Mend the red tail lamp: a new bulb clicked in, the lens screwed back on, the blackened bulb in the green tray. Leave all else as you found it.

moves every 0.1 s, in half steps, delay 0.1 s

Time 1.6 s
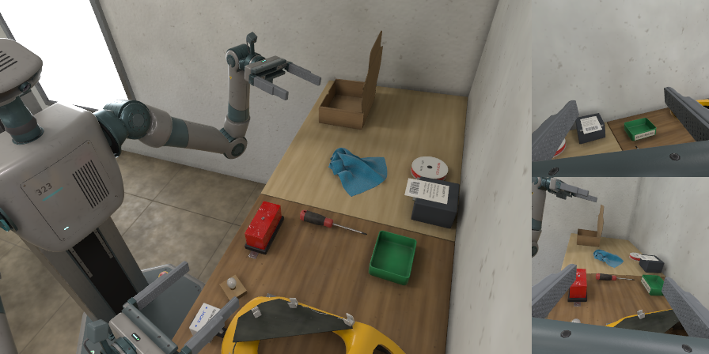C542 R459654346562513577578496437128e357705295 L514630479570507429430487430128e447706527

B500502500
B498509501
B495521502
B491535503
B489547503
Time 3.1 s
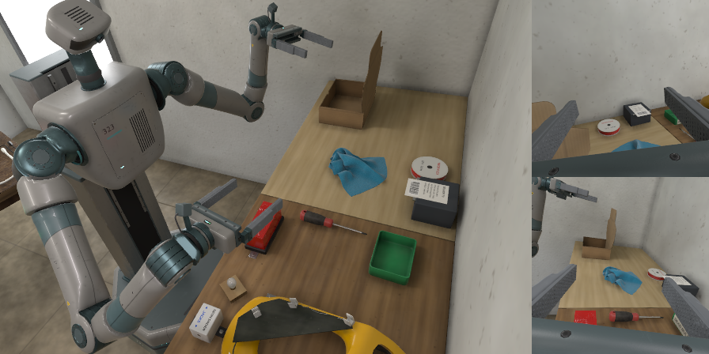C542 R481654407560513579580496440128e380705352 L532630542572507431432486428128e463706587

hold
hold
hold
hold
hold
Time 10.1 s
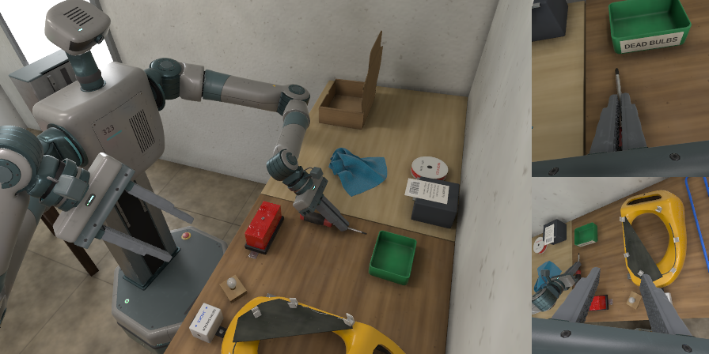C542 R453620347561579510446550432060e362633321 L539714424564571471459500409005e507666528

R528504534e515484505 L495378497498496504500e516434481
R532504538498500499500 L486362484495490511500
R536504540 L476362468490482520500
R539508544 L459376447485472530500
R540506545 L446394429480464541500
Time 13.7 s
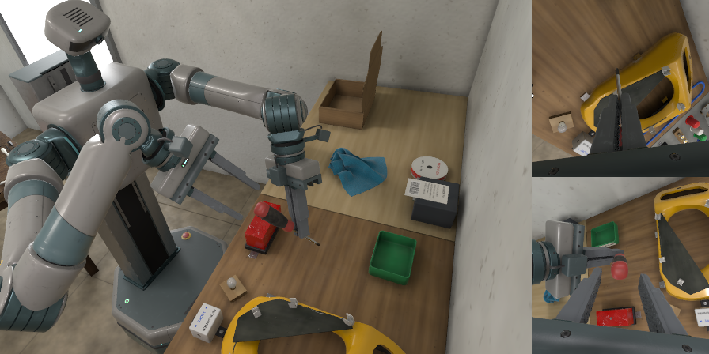C542 R481631373561579509446550432052e389633330 L505661376509592462558464427005e497641476

R556570514
R554568513
R548562510
R534542508
R519522507500500500497
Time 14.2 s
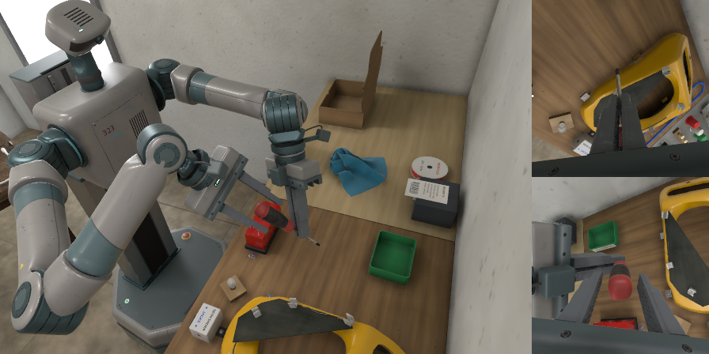C542 R492644374561579510446550432052e393641332 L505661376509592462558464427005e497641476

R506506505500502500497
hold
hold
R498498504498500499460
R498498504498500499460
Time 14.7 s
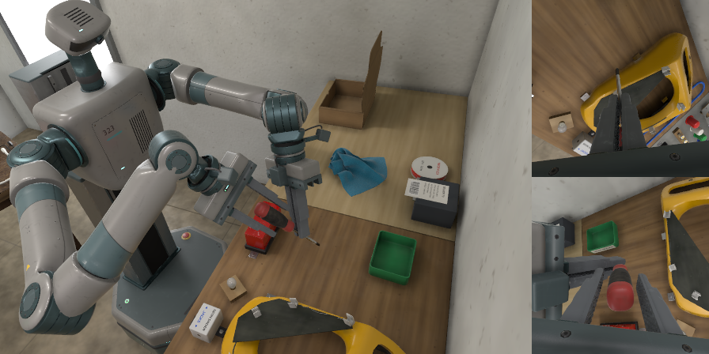C542 R493646375561579509445550433034e394641332 L505661376509592462558464427005e497641476

R498498504500500500490
R498498504500500500490
R498498504500498500490
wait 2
L498498504501500503500
R498498504
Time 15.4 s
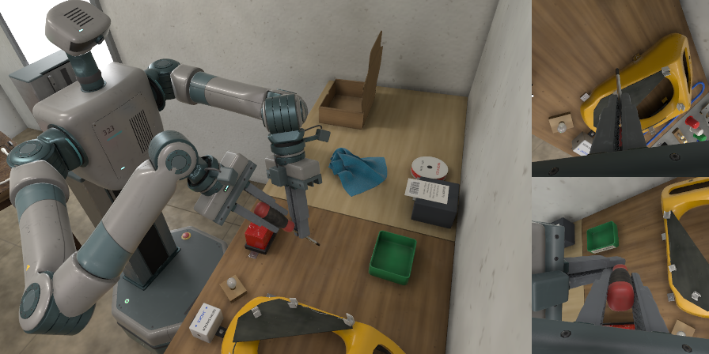C542 R493646375561579509446550432028e394642332 L505661377509592462558464427005e497641476

hold
hold
hold
hold
L499498502500500500535
hold
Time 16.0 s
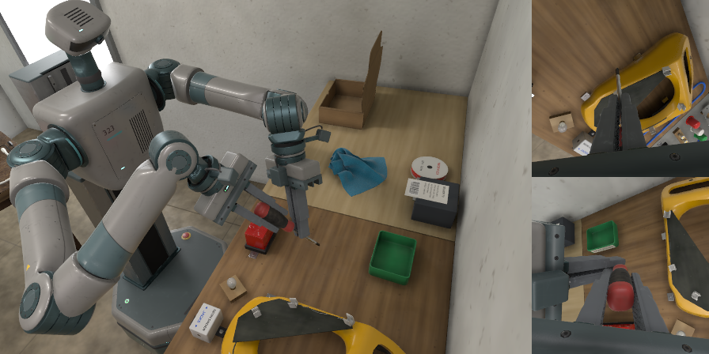C542 R493646375561579509446550432028e394641332 L505661377509592462558464427023e497641476

hold
hold
L505488513
L514472529
L528450552498500499500e523470538
L540432573499504497500e530454562
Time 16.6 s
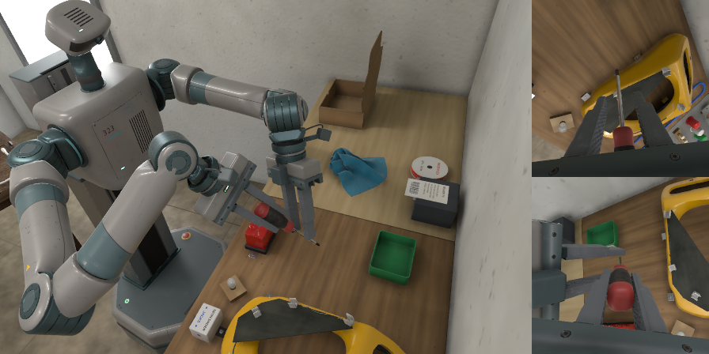C542 R493646375561579510446550432028e394642332 L506659378509592462558464427040e498639478

L541434589495516488509e541462589
L530456597490536475500e545496607
L511486595485554463515
L495514587481566453500
L483532576478574449508
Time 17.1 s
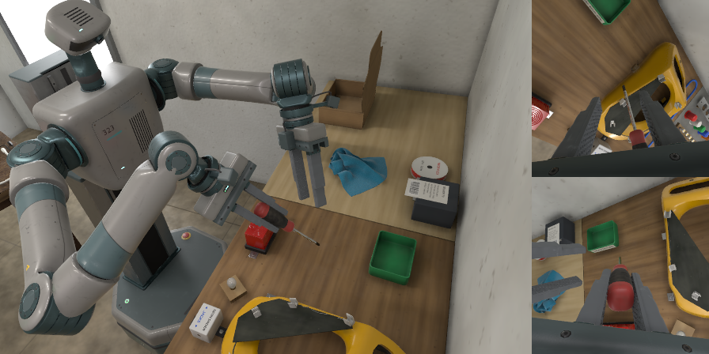C542 R493646375561579510446550432028e394642332 L512651394513588455538453420057e507639499

L474540570477576446500
R494498517495498506500 L471544568477578446508
R484498546490490515500 L469544567477578446500
R474498579484484528500 L468546569477578446506
R468498605481476535500e569426545 L465548570477578446500
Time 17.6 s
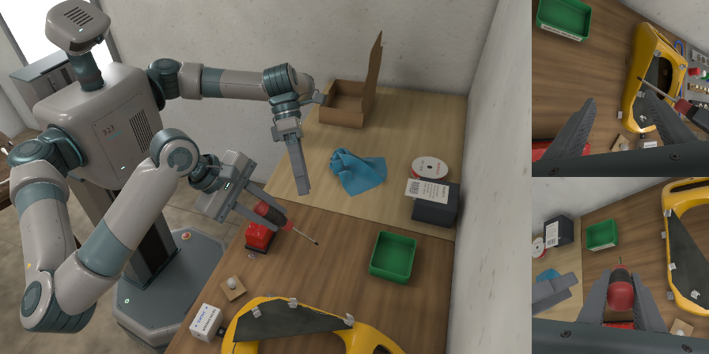C542 R492646378557581509446546430028e397638334 L508659408515574435477438425079e510655525

R465502616478472540500e566398551 L463550571477578446504
R463504620479470543500e565384559 L460550572477578446500
R461508619479468543500e559380565 L457552573476578444500
R463510620483466543500e561390575 L455556574476578444500
R466514619485464544500e561398584 L455558574476578446500
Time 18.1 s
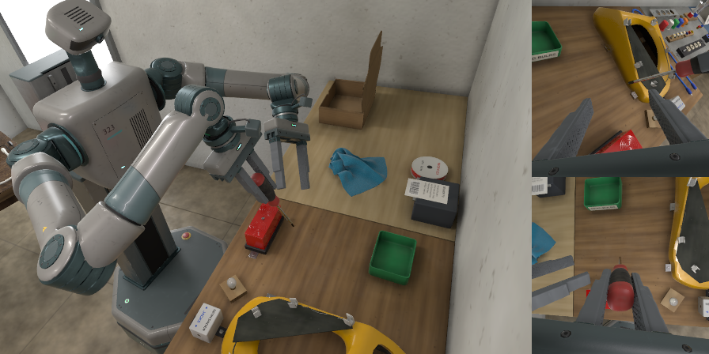C542 R486648400532595505452520415028e410617346 L501669421501560420424448460083e504668553

R467518617488464543500e565406594 L454560575477578446500
R468528609489466541500e561428593 L453562577477578446503
R474540594492466534500 L452564579476578444500
R479552570494468526500 L452562574477574446500
R485558539497470514500 L457556566479566452500
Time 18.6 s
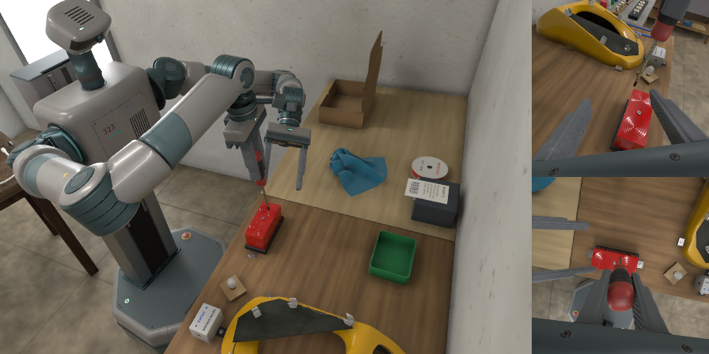C542 R481653422504600500470502405028e422605362 L492681436478551417403479512086e494674573

R491550518499476506500 L467542548485550463500
R494534504 L479526530491532478500
R496514500500492500500
hold
hold
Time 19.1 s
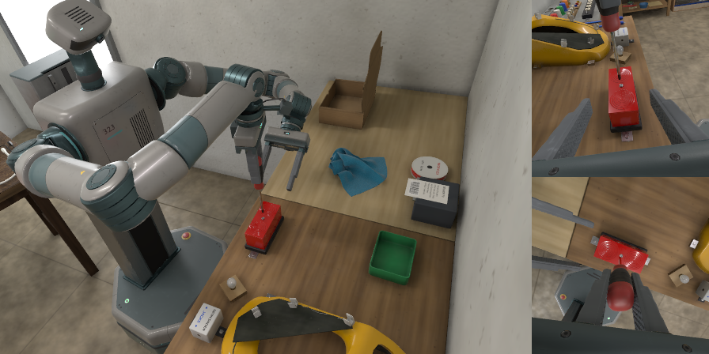C542 R480661425500600500483500402028e424609363 L487688444466550420408499539086e491677577

R497498501
L496498498500500500500
hold
hold
R496498496
L497498501
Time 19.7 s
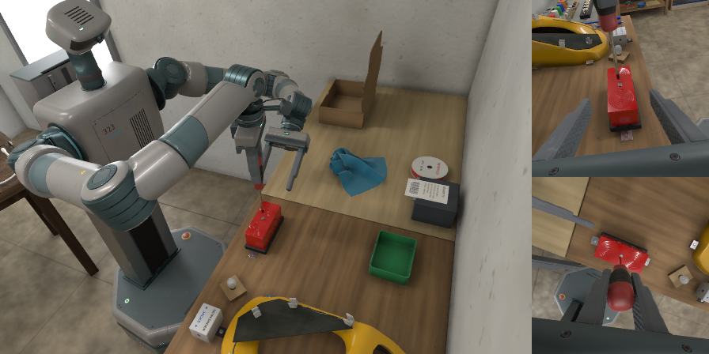C542 R480661425500600500483500401028e424609363 L487688444465550420408500540086e491677577

hold
hold
hold
R495502497500528500500
R493508496500556500500
R493512496501580498500
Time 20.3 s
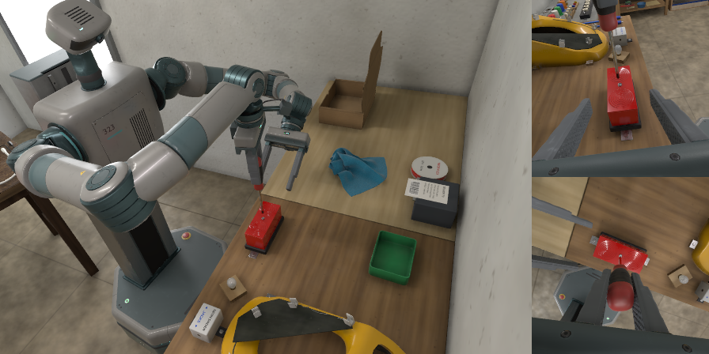C542 R479661425500600500477500403028e423609363 L487688444465550420408500540086e491677577

R495512497501586498500
R496508498500566500500
hold
R496500500500516500500
R496498500
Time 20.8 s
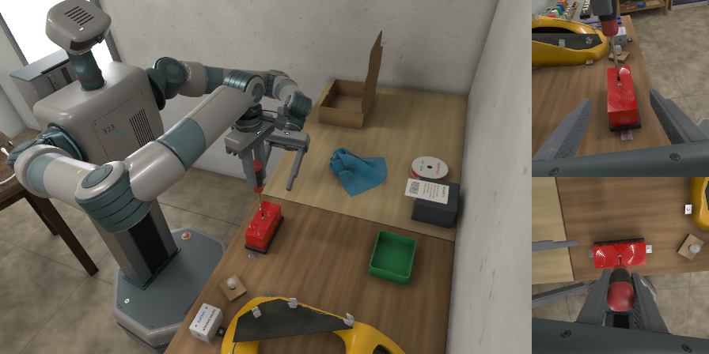C542 R479663425500600500438500422028e423608362 L487688444465550420408500540086e491677577

hold
hold
R498512499
R498522499500492500500
R498524499500454500500
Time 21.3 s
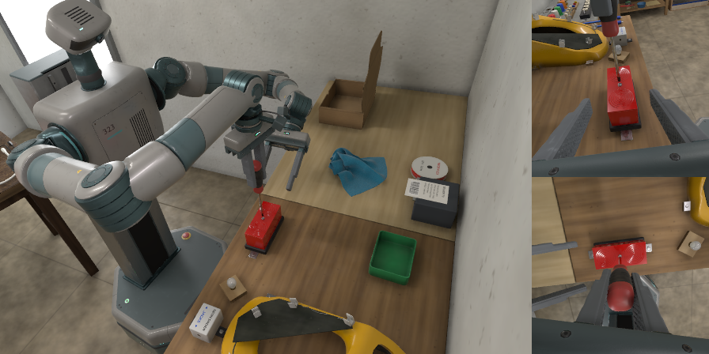C542 R479665425500600500438500422028e423608362 L487688444465550420408500540086e491677577

R498514499500410500500
R498504499501372498500
R498504499500354500500
R498504499502348501500
R498504499502346501500
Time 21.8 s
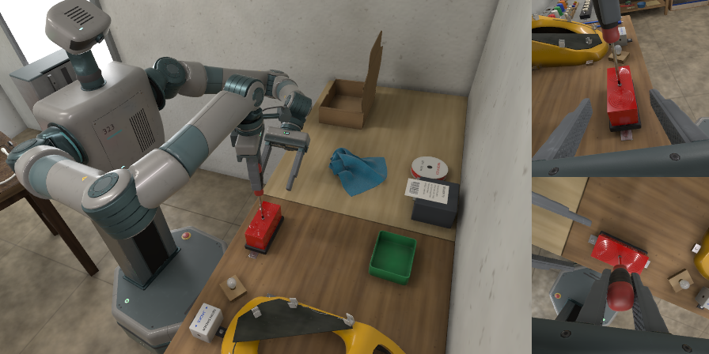C542 R479666425500600500507500400028e424613362 L487688444466550420408500540086e491677577

R498504499502346501500
R497504501500344500500
R497504501500344500500
R497504501500344500500
R497504501500344500500
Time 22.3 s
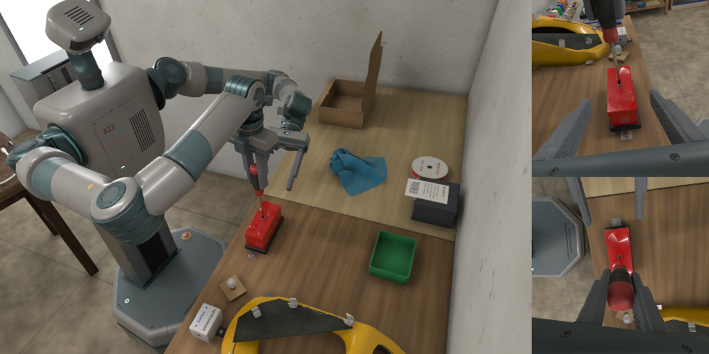C542 R479666425500600500589500455028e426618362 L487688444465550420408500540086e491677577

R497504501502344501500
R497504501500346500500e505516503
R496504500500348500500e498494499
R496504500500348500500
R496504500500348500500
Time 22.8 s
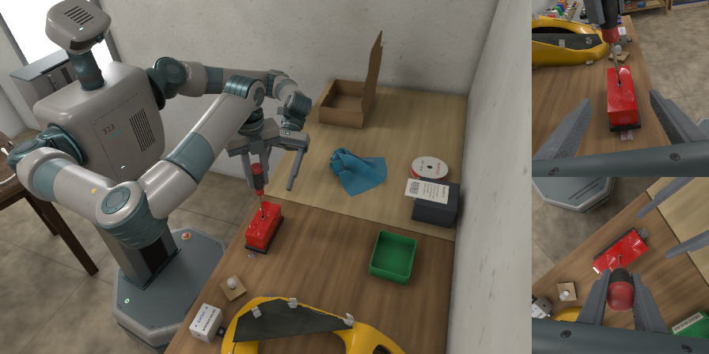C542 R479666425500600500585500552028e426620362 L487688444465550420408500540086e491677577

R496504500500346500500
R496504500500344500500e504512502
R496504500500346500500e496490498
R496502500500352500500
R496490500500386500500e496474503
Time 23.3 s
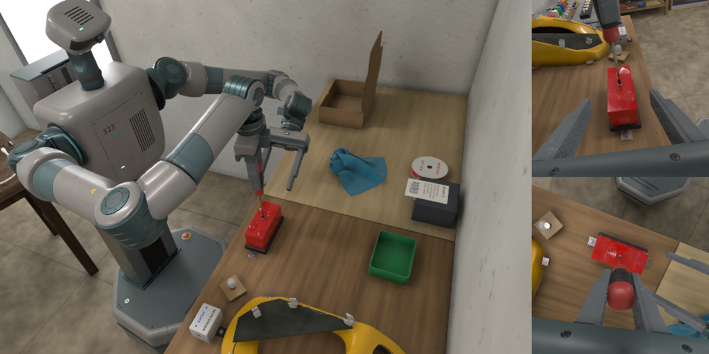C542 R479666425500600501501499600028e426619362 L487688444465550420408500540086e491677577

R496474500e491452505
R498470499500504500500e486432506
R496474498500572500500e484432505
R497486501500622500500e487448505
R498494499500648500500e489460504
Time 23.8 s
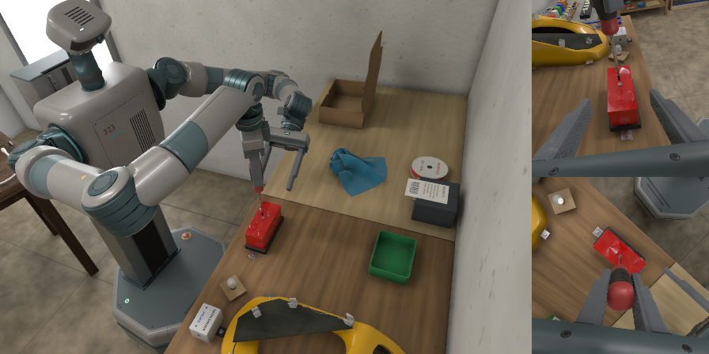C542 R479662425500600500503500600028e423609362 L487688444465550420408500540086e491677577

R499498497500656500500
R498498499500660500500
R496500498500660500500
R496498498500660500500e488464505
R496498498500660500500
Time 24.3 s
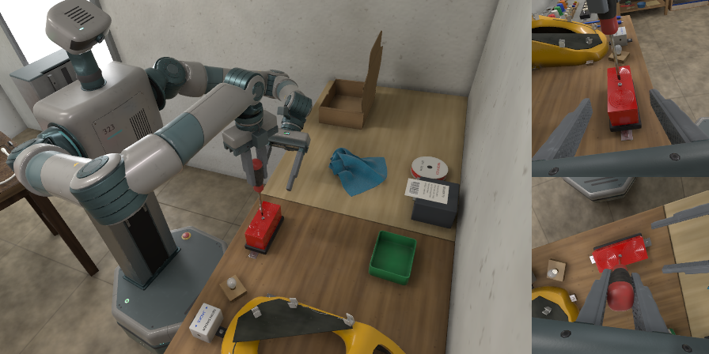C542 R479663425500600500588500547028e421602363 L487688444465550420408500540086e491677577

R496498498500660500500
R498498499501662498500e486458511
R496498498500664500500
R496498498500666500500
R496498498500666500500
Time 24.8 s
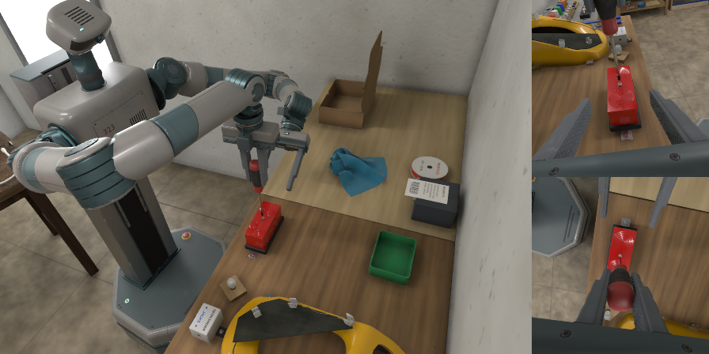C542 R479663425500600500583501444028e418594365 L487688444465550420408499540086e491677577

R496498498500668500500e486450520
R496500500500668500500
R496498500500668500500
R496498500498668499500
R496498498500668500500e485444535
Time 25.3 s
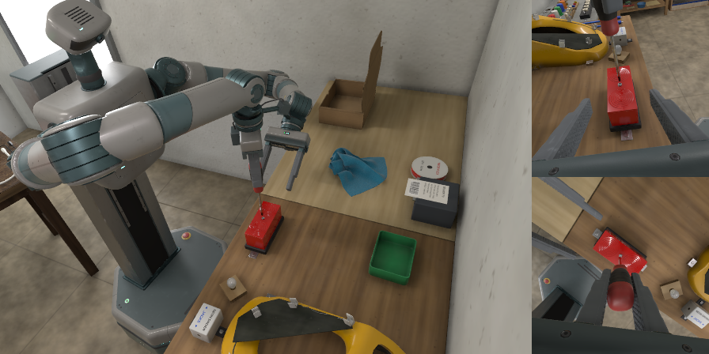C542 R479663425500600500486500401028e415584369 L487688444465550420408500540086e491677577

R496498498500668500500
R496498498500668500500
R497498501500668500500
R497498501500650500500
R498498499500604500500
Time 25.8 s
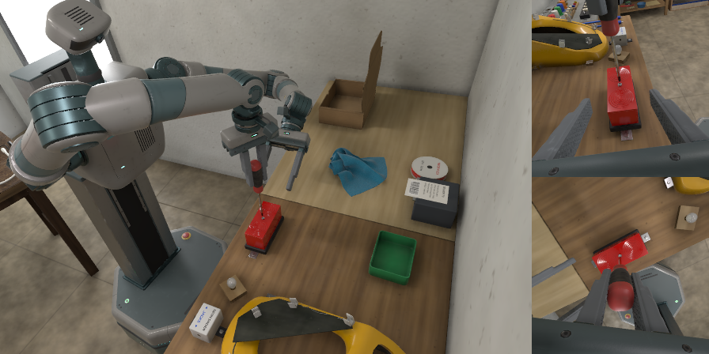C542 R479663425500600501405500468028e412573377 L487688444465550420408500540086e491677577

hold
R496498498500522500500
hold
hold
hold
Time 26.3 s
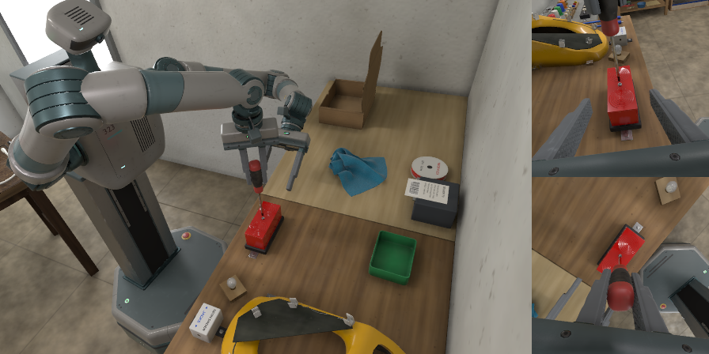C542 R479663425500600501400500493028e411570379 L487688444465550420408500540086e491677577

R497512501498500499500
R497524501498492499500
R496524500498452499500
R496516498500406500500
R496506498500370500500
R497506496500352500500e520558459
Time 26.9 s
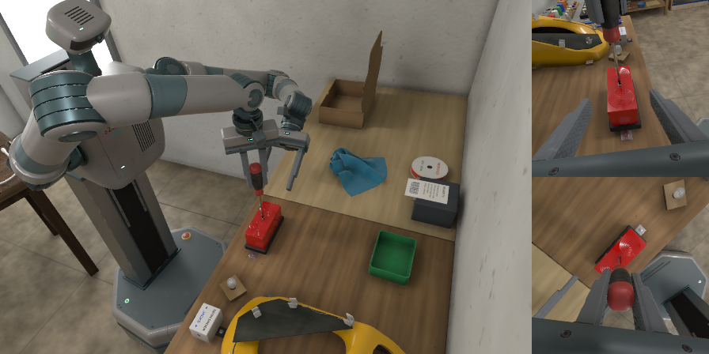C542 R479666425500600500406500466028e413575376 L487688445466550420408500540086e491677577

R499504497500344500500
R499504497500342500500
R499504497500340500500
R499504497500340500500
R498504499500340500500e520558474
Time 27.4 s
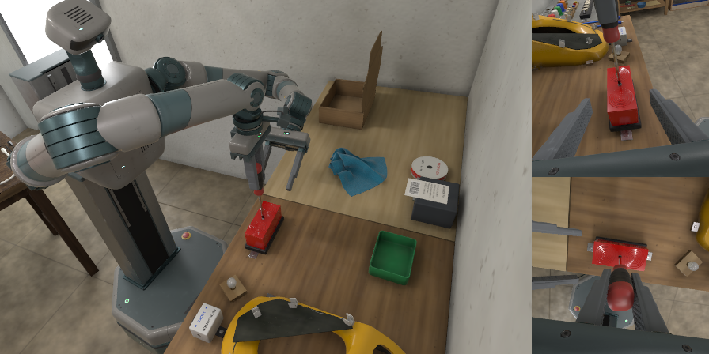C542 R479666425500600499481499402028e416585369 L487688444466550420408500540086e491677577

R498504499500340500500
R498504499500340500500
R498504499500340500500
R498504499502340501500e517552484
R498504499502340501500
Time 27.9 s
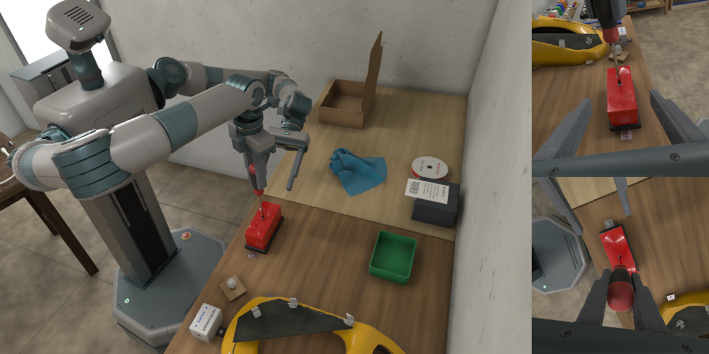C542 R479666425500600499576499435028e419595365 L487688444466550420408500540086e491677577

R498504499500340500500
R497504501500340500500
R497504501500340500500
R497504501499342502500e512544493
R497504501499340502500
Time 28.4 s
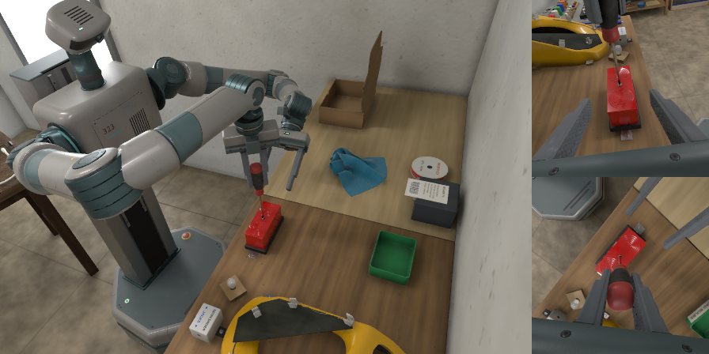C542 R479666425500600499594500535028e422603363 L487688444466550420408500540086e491677577

R496504500500340500500
R496504500500340500500e511536496
R496502498502348501500
R496488498500388500500
R496474500500440500500e502492505
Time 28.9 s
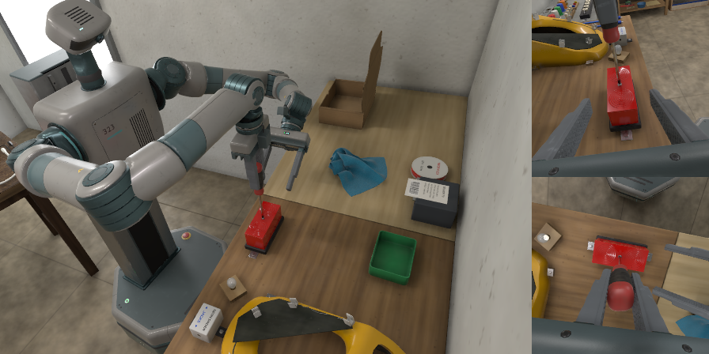C542 R479666425500600500517500598028e423609362 L487688444465550420408500540086e491677577

R496470500500518500500e490452511
R496476500500584500500e485438513
R497488501500630500500e485442513
R498494499500650500500e488454512
R499498497501652498500
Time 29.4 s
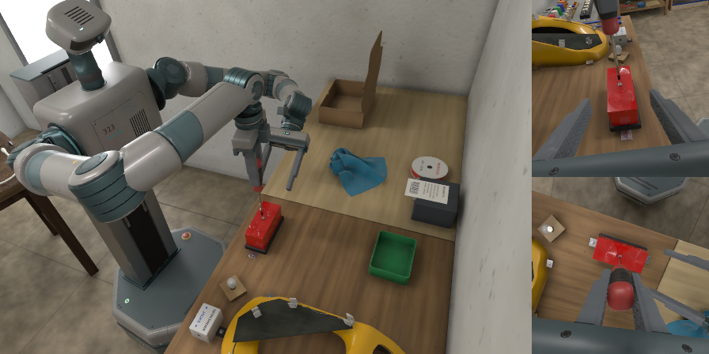C542 R479662425500600499543501590028e421600364 L487688444465550420408500540086e491677578

R499498497501648498500
R496498498501648498500
R496498498500652500500
R496498498500660500500
R496498498500664500500
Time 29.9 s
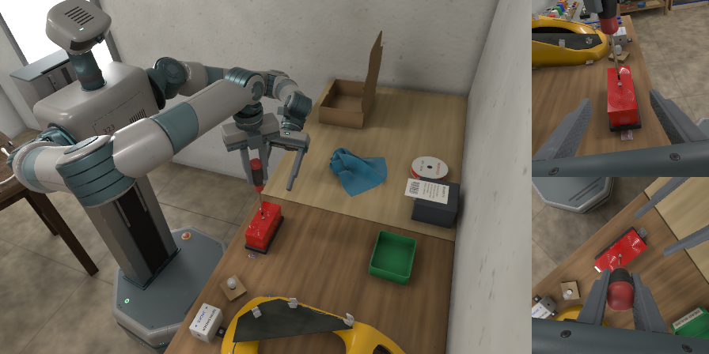C542 R479662425500600500599500511028e418593366 L487688444465550420408500540086e491677577

R498498499501668498500
R496498498499668497500
R496498498499668497500e486452524
R496498498499668497500
R496498498501668498500e484446532
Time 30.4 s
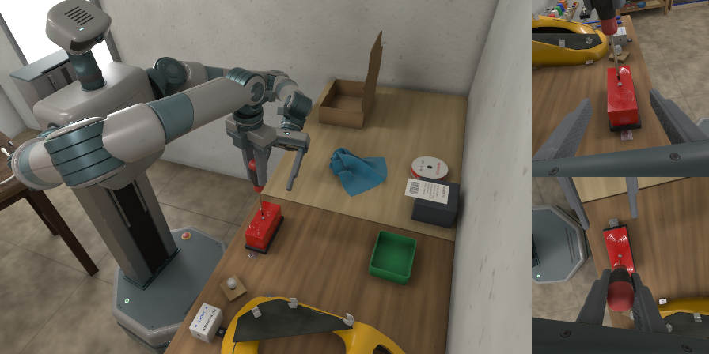C542 R479663425500600499554500416028e415584370 L487688444465550420408500540086e491677577

R496498498501668498500
R495498497500668500500
R496498500500668500500e485442548
R496498500500668500500
R496498500498668499500
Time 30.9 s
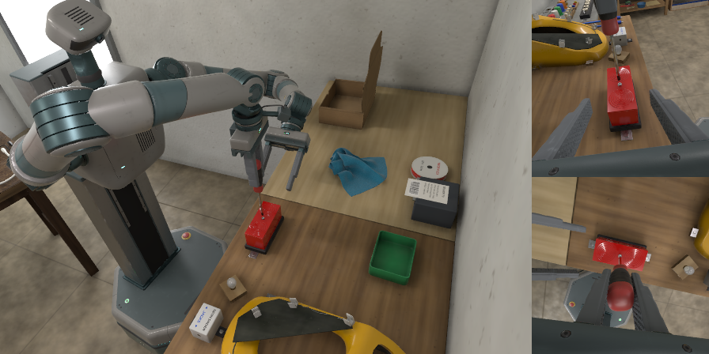C542 R479663425500600500448500415028e412573377 L487688444465550420408500540086e491677577

R496498500498668499500
R496498500498668499500
R498498499501646498500
R498498499501600498500
hold
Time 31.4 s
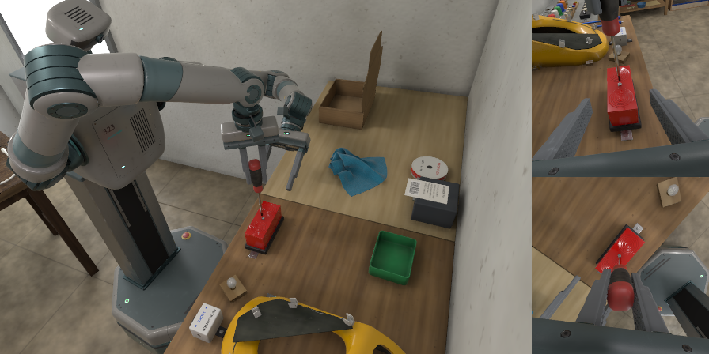C542 R479663425500600500400500506028e409562389 L487688444465550420408500540086e491677577

hold
R496498498
hold
hold
R496512498
R496524498500492500500
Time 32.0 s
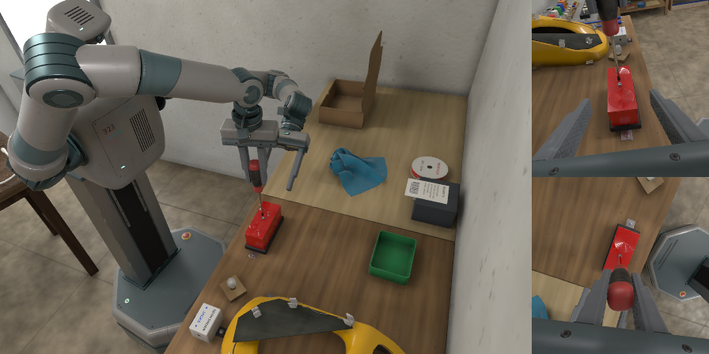C542 R479663425500600500402500520028e408562390 L487688444465550420408500540086e491677577

R496526498499450502500e520526483
R496516498500404500500
R496506498500364500500
R496506498500346500500
R497504496502338501500
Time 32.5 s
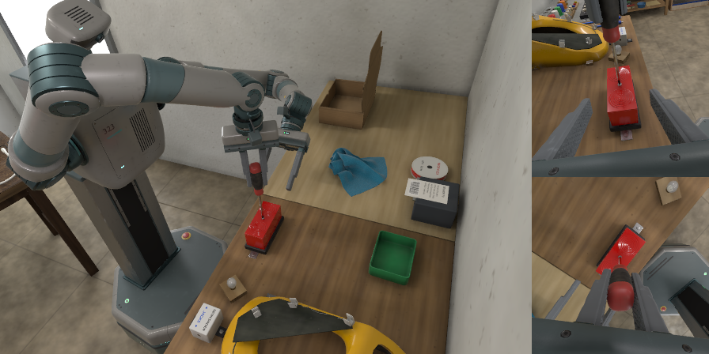C542 R479666425500600499404500473028e411568383 L487688445466550420408500540086e491677577

R497504496501336503500
R497504496502336501500e521568444
R497504496502336501500
R497504496502336501500
R497504496502336501500
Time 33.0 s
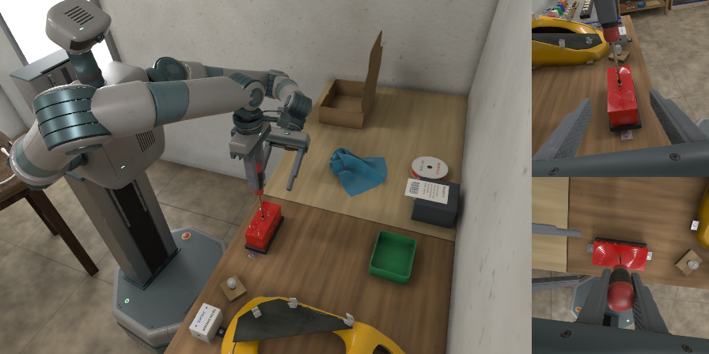C542 R479666425500600499479499402028e414579372 L487688444466550420408500540086e491677577

R499504497501336503500e521564466
R498504499501334503500
R498504499500334500500
R496504498500334500500e518558478
R496504498502336501500
